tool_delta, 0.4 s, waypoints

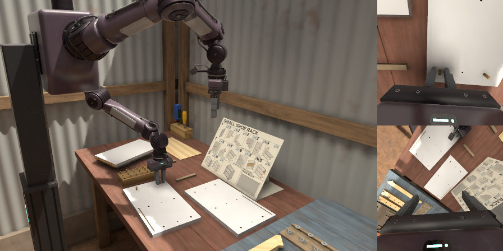R 102 273 1030, 0 100 0, 17 0 99, 110. L -134 680 1210, -1 100 0, -86 0 -50, 20. Base. Camera 711, 0 31 95, 100 -1 0

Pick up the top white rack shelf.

R500500500 L500499474500500501500 B500500500
